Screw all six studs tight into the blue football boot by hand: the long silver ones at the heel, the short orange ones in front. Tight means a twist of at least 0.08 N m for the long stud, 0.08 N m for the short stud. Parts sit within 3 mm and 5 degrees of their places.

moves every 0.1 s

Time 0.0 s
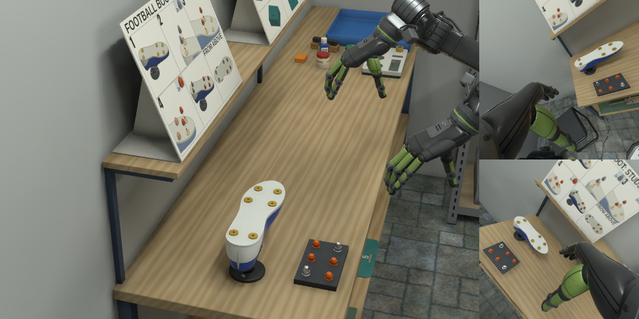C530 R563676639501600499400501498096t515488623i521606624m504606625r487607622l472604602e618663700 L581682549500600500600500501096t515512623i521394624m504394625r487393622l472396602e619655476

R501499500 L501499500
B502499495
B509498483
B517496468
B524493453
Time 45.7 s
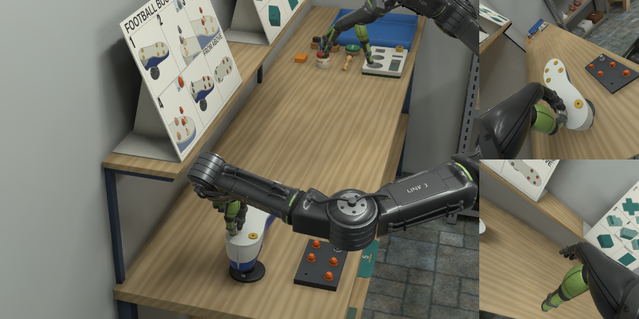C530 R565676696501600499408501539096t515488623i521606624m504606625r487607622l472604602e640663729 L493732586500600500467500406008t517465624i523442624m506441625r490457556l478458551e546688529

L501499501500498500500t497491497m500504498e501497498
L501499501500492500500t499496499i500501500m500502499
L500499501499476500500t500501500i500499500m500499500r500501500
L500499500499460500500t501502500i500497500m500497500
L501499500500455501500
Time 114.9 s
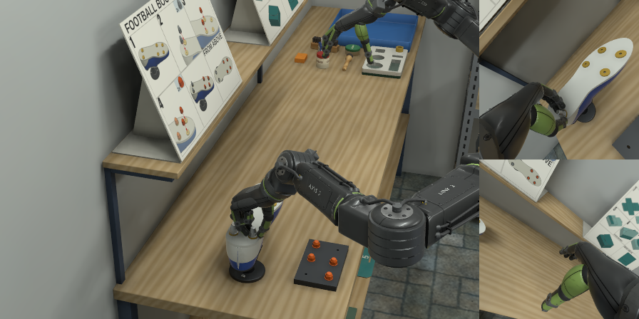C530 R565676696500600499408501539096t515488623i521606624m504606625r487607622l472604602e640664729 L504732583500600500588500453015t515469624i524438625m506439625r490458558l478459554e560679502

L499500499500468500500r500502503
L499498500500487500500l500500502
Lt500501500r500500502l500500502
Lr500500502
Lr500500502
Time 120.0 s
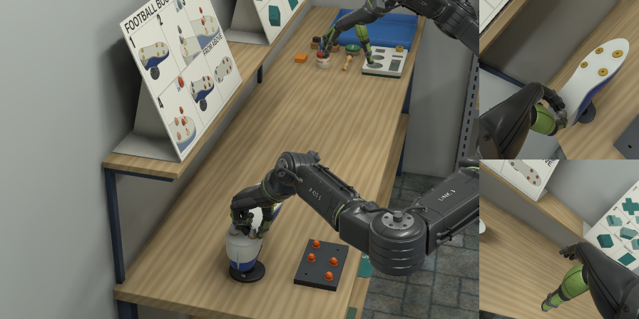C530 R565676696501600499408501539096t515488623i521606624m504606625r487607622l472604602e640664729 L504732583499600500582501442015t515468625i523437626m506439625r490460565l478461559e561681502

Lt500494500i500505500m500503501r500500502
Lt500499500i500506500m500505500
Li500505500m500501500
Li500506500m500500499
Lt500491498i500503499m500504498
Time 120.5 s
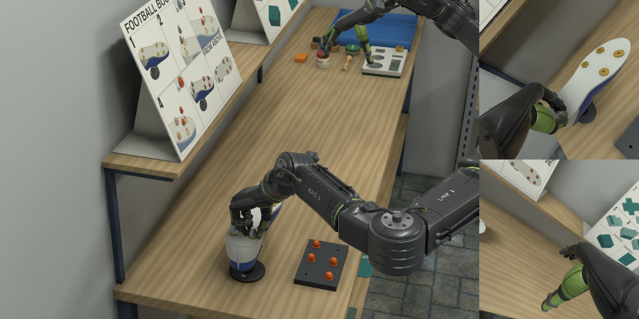C530 R565676696501600499408501539096t515488623i521606624m504606625r487607622l472604602e640664729 L504732583500600500582500443010t516468625i524444626m506441625r490460566l478461560e561681502

Lt501482494i499506497m499508497r500500497l501499498
Lt502474490i498509495m499511495
L500499498500505500500t501477491m499511495r500500497l501500497
L499499498500512500500t501476490m500512494r500500497l501500497
L499499498500520499500i497510496r500500497
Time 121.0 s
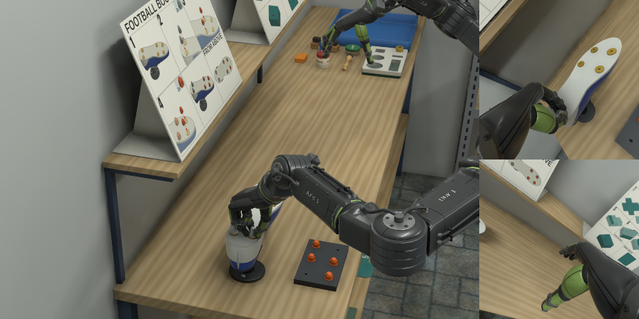C530 R565676696501600499408501539096t515488623i521606624m504606625r487607622l472604602e640664729 L504732583500600500574500433007t517465624i524443625m506442626r490460562l479461556e561681501

L499499498500528499500t500477491r500500497l500500498
L500499499500533500500r500500497l500500498
L501499500500535500500t496478492i497513495m499511495l500500498
L501499500500535500500i497513495r500499497l500499498
L502499500500534500500
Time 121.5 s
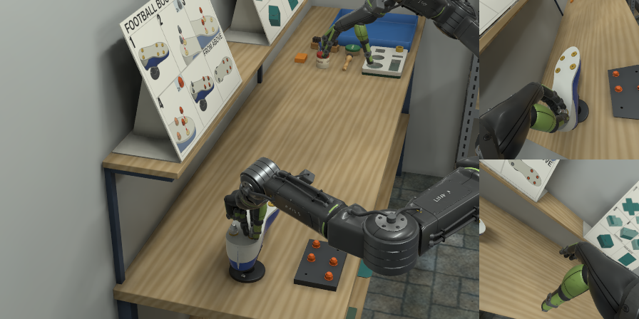C530 R565676696501600499408501539096t515488623i521606624m504606625r487607622l472604602e640664729 L503732582500600500522500402005t521463624i524441626m505445625r490460558l479460553e559683504

L502499500500530500500t493479491l500499498
L503499501500524500500
L503499501500520500500t492481492m501507496r499499499
L504499501500519499500
L505499500499519499500t490481492m501505497r500499499l500499499
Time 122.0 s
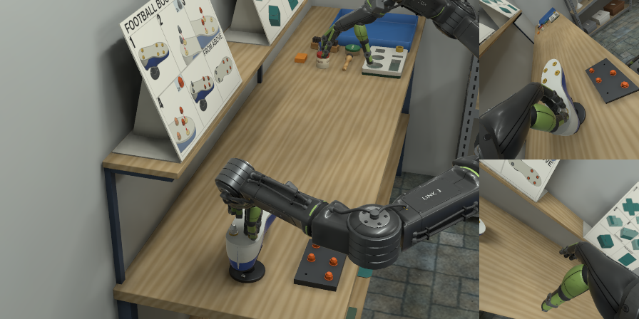C530 R565676696501600499408501539096t515488623i521606624m504606625r487607622l472604602e640664729 L503732582500600501480501402003t521462624i524439626m505449623r490459557l478459551e554685512

L506499500499519500500
L506499500499519500500t489481491i497517494m501502498r500498499
L506499499499519499500
L506499499499519499500t487481491m501501499e490496519
L507499498499519500500e491497518
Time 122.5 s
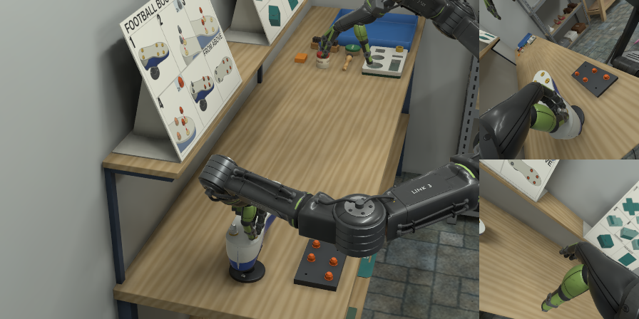C530 R565676696501600499408501539096t515488623i521606624m504606625r487607622l472604602e640664729 L502732583500600502449501414003t521463624i524439626m505450623r490457556l478458551e549685520

L507499497498520500500e492500520
L507500497498520499500t496481492i496520492m501499501e493500521
L507500496498514499500t509480493i497516495m500503499e495500515
L505500494498506500500t510481493m500504498e497498507
L503500493e498499504
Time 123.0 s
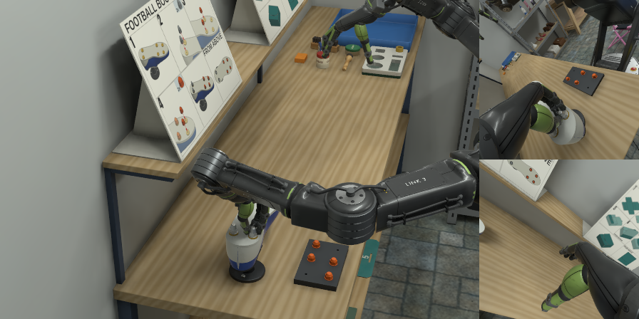C530 R565676696501600499408501539096t515488623i521606624m504606625r487607622l472604602e641664730 L503732584500600502430501429000t506460622i523443626m506449623r490457556l478458551e546685527

L502500494t511479492m500505497
L501500495
hold
hold
L502497494t510481493m500505498
L503493494498499500500t509490497i499507497m500499500r500502502l501501502
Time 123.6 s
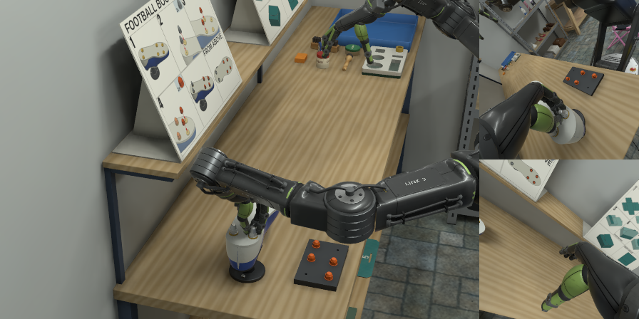C530 R565676696501600499408501539096t515488623i521606624m504606625r487607622l472604602e640664729 L503732584500600501430501429000t507460622i523442626m506449623r490457556l478458551e546685528

L504484494499495500500t508505501i500497499m500490502r500502504l501502505
L507477494499490500500t508513502i501491500m500486502r500502509l501503506
L513482496499485501500t508514502i501489500m500487502r500501508l500501507
L517491499500482501500t502510501i501493500r500501505l500501504
L518500500500482500500r500500502
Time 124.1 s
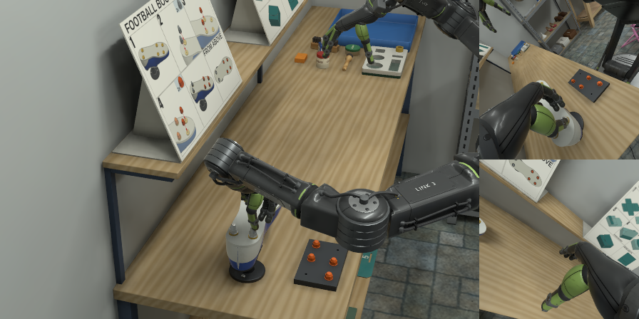C530 R566676695500600499408501539096t515488623i521606624m504606625r487607622l472604602e640664729 L508724582500600500446500416024t516472624i524434625m506434625r490460565l479461559e550683518

L518506500500482500500t499500500r500500501l500500501
L517508499500482500500
L516508499500483500500
L516508499500483500500e515497479
L515509499501482500500
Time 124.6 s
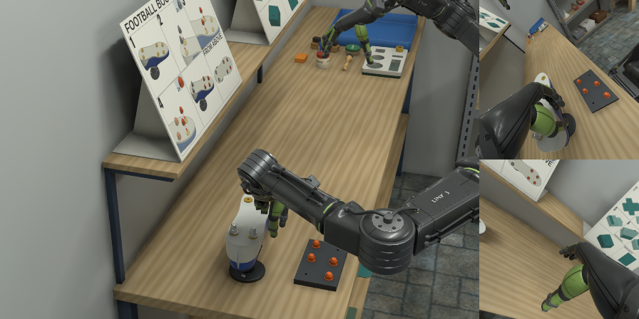C530 R565676696501600499408501539096t515488623i521606624m504606625r487607622l472604602e640664729 L517729582500600499476499403024t515473625i524433625m506433626r490460566l478461559e559683505

L514508499501482500500
L514509500500483500500
L514509500500483500500
L514509499500482500500
L514509499500482501500
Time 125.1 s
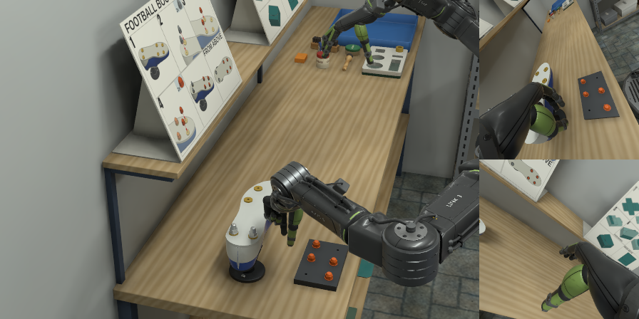C530 R565676696501600499408501539096t515488623i521606624m504606625r487607622l472604602e640664729 L524735582501600500510500401024t515473625i524433625m506433626r490460566l478461559e567683496

L515509499500483501500
L515509500500483500500
L515509500500482500500
L516510499500482500500
L517511499500482500500
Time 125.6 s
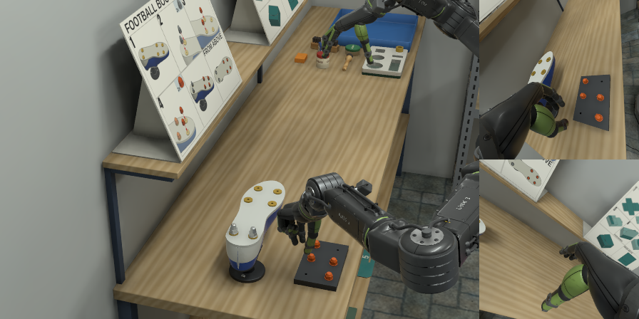C530 R565676696501600499408501539096t515488623i521606624m504606625r487607622l472604602e640664729 L532740581500600500542499409024t515473625i524433625m506433626r490460566l478461559e573682491

L518512499500482500500
L520513500500483500500
L522516500500486500500
L523519499500489501500
L518517499500494501500
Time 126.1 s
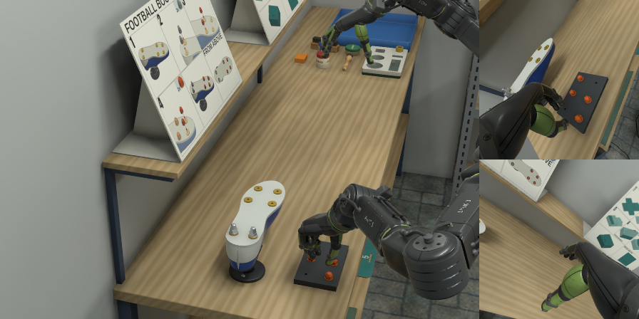C530 R565676696501600499408501539096t515488623i521606624m504606625r487607622l472604602e640664729 L543749581500600500566499425024t515473625i524433625m506433626r490460566l478461559e575684489

L512513500
L506508500
L502504500
L501501500
hold
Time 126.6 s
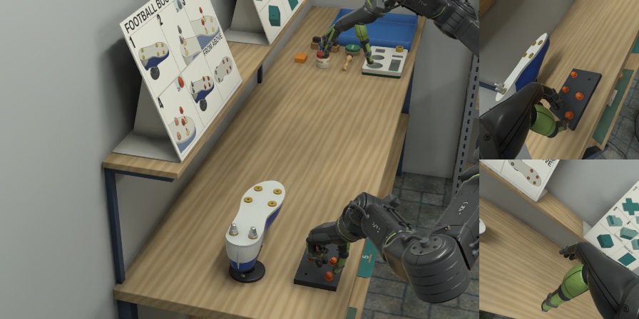C530 R565676696501600499408501539096t515488623i521606624m504606625r487607622l472604602e640664729 L546754581500600500567500426024t515473625i524433625m506433626r490460566l478461559e575686490

hold
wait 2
L501504501500499500500
L502509502
L502512501
L502513501
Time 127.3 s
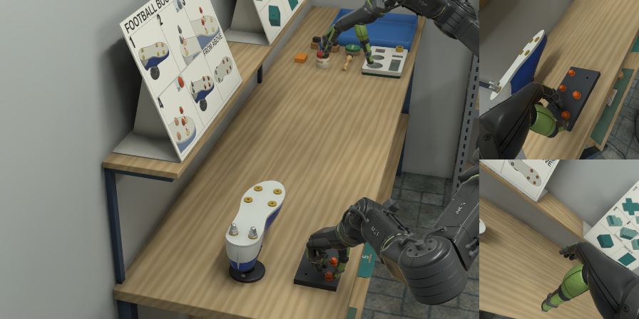C530 R565676696501600499408501539096t515488623i521606624m504606625r487607622l472604602e640664729 L546758582500600500568499426024t515473625i524433625m506433626r490460566l478461559e574687490

L502509500
L501504500
L501501500
L501500500
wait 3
Lt500495500i500505500m500505500
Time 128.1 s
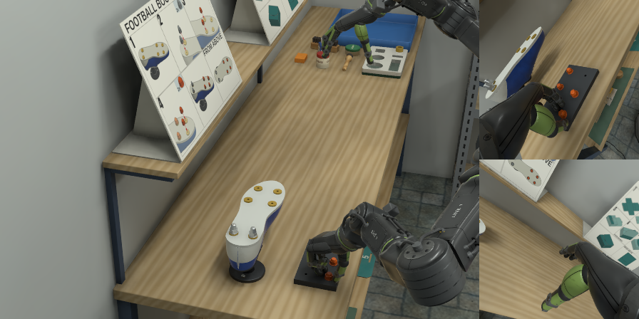C530 R565676696501600499408501539096t515488623i521606624m504606625r487607622l472604602e640664729 L546760582500600500568499426024t515472624i524433625m506433626r490460566l478461559e574688491

hold
Lt500494500m500505500
Lt500494500i499505500m500506500
Lt500494500i500505500m500505500
Lt500494500i500505500m500506500
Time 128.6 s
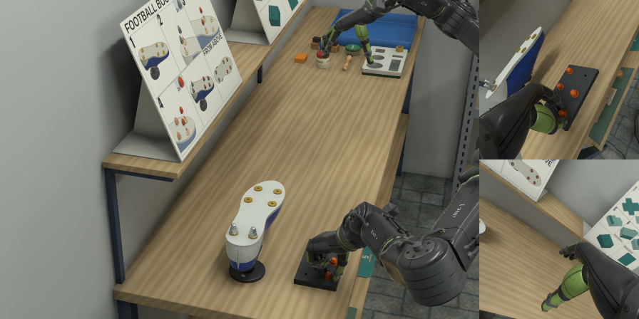C530 R565676696501600499408501539096t515488623i521606624m504606625r487607622l472604602e640664729 L547760582500600500568499427012t515467625i524441625m506441626r490460566l478461559e574688491

Lt500498499i500505500m500501499
Lt501494498i499501499m500503498
Lt501489496i499503498m500504497r500500497l501500498
Li499502499
L501498500t501490497i499503499r500500497l501499497
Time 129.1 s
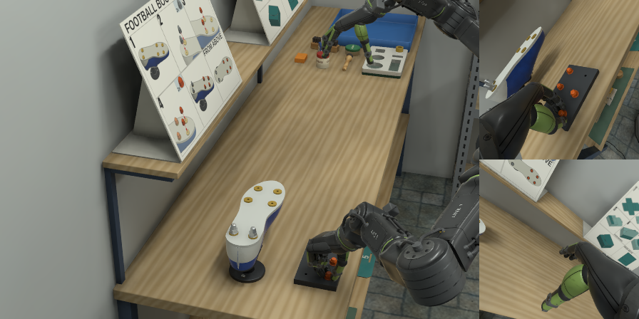C530 R565676696501600499408501539096t515488623i521606624m504606625r487607622l472604602e640664729 L546760582500600500568499426010t515466625i524442625m506441625r490459564l479461558e573688491

L501495500t501491498r500500497l501500497
L500489501501499500500t501493499r500500497
L498482502501497500500t501494499m500504499r500500497l500500498
L494477505500492500500i500503499r500499498e493495505
L489472510500486500500l500499499
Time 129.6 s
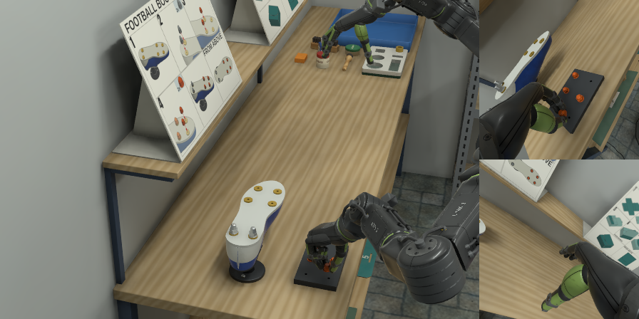C530 R565676696501600499408501539096t515488623i521606624m504606625r487607622l472604602e640664729 L545753583501600500572500431010t515466625i524441625m506441626r490459560l479460555e573687491

L486473514500483500500t500493498
L486477514500481500500
L486479513500481500500
L486481512500481501500m500505498
L487482511499481501500
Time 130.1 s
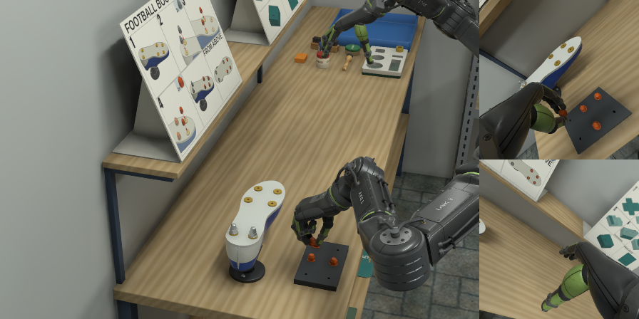C530 R565676696501600499408501539096t515488623i521606624m504606625r487607622l472604602e640664729 L537741590501600501591500460010t515466625i524441625m506441626r490459560l479460554e562689502

L488483511499481500500t501493498r500499499l500500499
L489484511500482500500
L489484511500482500500
L488484511500481500500t500494498m499504498e483498529
L488484511500481501500r499500501l500500501e484496530
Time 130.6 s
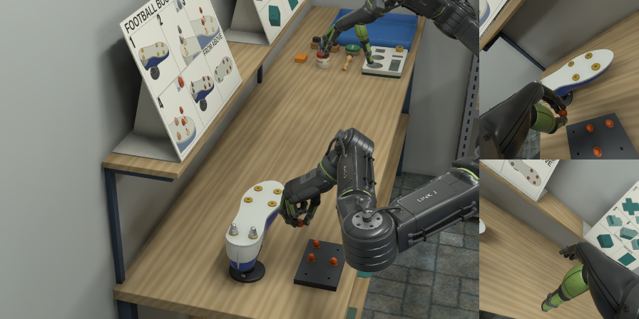C530 R565676696501600499408501539096t515488623i521606624m504606625r487607622l472604602e640664729 L530733596501600501600499494010t515466625i524441625m507441626r490458559l479460553e552690517

L488485511499481501500e485497531
L488487511499482500500e487497530
L487487512500482500500e488488530
L486488513500481500500e488478530
L484490514500481500500e490478529
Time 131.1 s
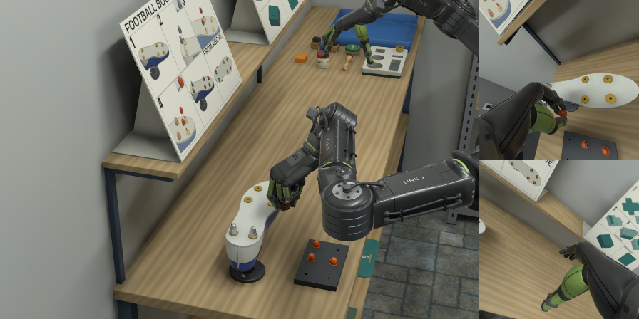C530 R565676696501600499408501539096t515488623i521606624m504606625r487607622l472604602e640664729 L522726602501600500595499530010t515466625i524441625m506442626r490458560l478460554e544684533

L482491515500481500500e492477532
Re499501500 L481493517500482501500e494477533
Re499502500 L479496518500482501500e496479535
Re501497500 L476499520500483500500e499481538
L473502522500486500500e501483540
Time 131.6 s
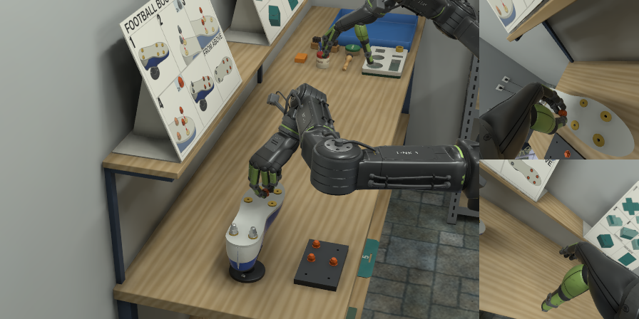C530 R565676696501600499408501539096t515488623i521606624m504606625r487607622l472604602e640664729 L510724612501600500579499561010t515466625i524441625m506442626r490458560l478460554e541672552

L476505520500490501500t501492498i499504499m500504498r500500499l501500499e502489537
L483510514t501491498e502497525
L491510507r500500498l500499499e501502513
L497507500m500505498l500499499e500504505
L500502498e500502501
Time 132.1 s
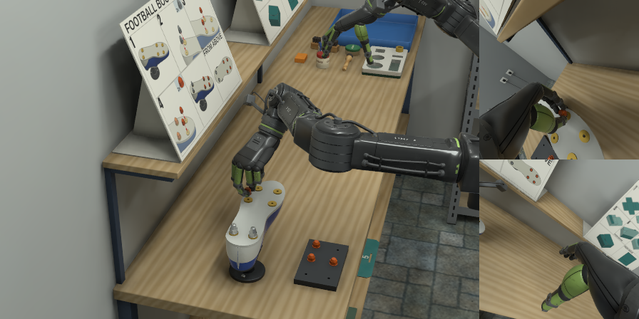C530 R565677696501600499408501539096t515488623i521606624m504606625r487607622l472604602e641663729 L501728619501600499573500568009t515466625i524441626m506441626r490458558l478459553e542670563

hold
hold
hold
hold
Lt500493498m500504498
L501499499t500494499
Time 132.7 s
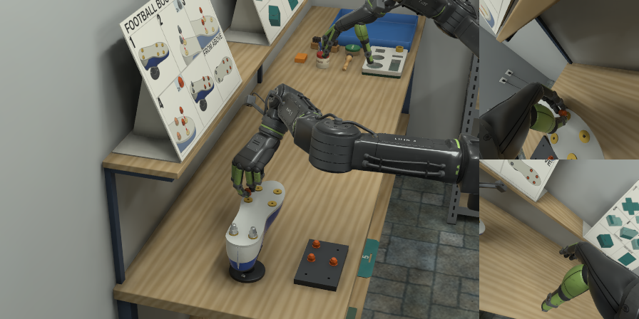C530 R565676696501600499408501539096t515488623i521606624m504606625r487607622l472604602e640663729 L501728619500600500574500568009t515466625i524441626m506441626r490458558l478459553e542670563

Lr500500501l501500501
Li499503499
Lt500493498l501501501
hold
hold
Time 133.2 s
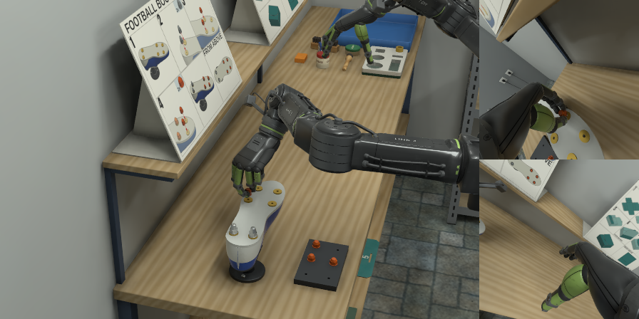C530 R565676696501600499408501539096t515488623i521606624m504606625r487607622l472604602e640663729 L501728619500600500574500568010t514466625i524442625m506441626r490458559l479460554e542670563

hold
L501499498
hold
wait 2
L501500499
L502501499
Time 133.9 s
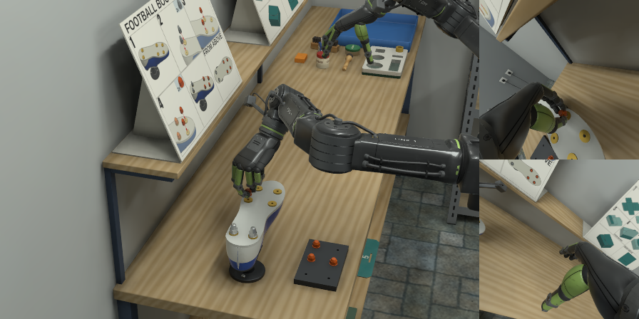C530 R565676696501600499408501539096t515488623i521606624m504606625r487607622l472604602e640663729 L502729619500600500574500568010t514466625i524442625m506441626r490458559l479460554e542670563

L502502499
L501502499
L501502498
L501502498
hold
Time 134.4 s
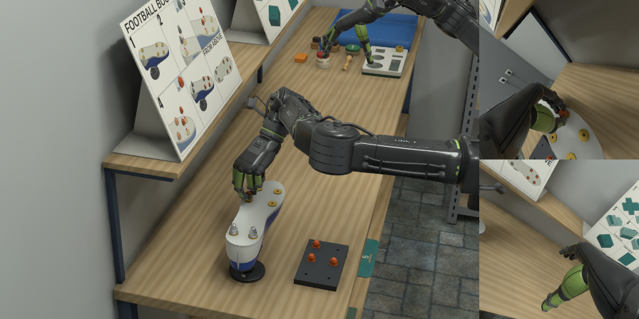C530 R565676696501600499408501539096t515488623i521606624m504606625r487607622l472604602e640663729 L502730619500600500574500568010t514466625i524442625m506441626r490458559l479460554e542671563

L500501498
L500501498
L501502499
hold
hold
Lt501493498m500502500
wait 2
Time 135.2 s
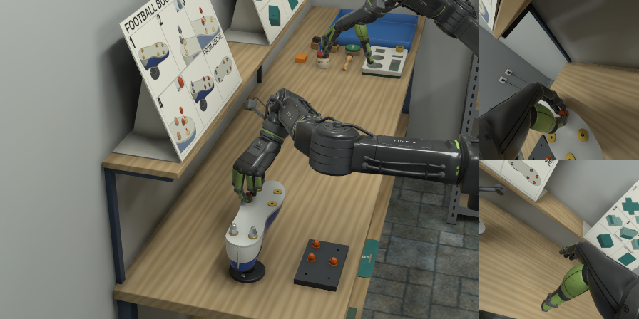C530 R565676696501600499408501539096t515488623i521606624m504606625r487607622l472604602e640663729 L502731619500600500574500568010t515466625i524441625m506442626r490458559l479460554e542671563

L500500498501506500500t501489497i499505498m500505498
L500500499501516500500t501488497i499506498r500500499l500499499
L500500499500532500500t502487496r500499498l500499498
L500500499500546500500t502486496i499507498m500506498e500492459
L500499499500553500500t502485495i499508497m500506497r500499498
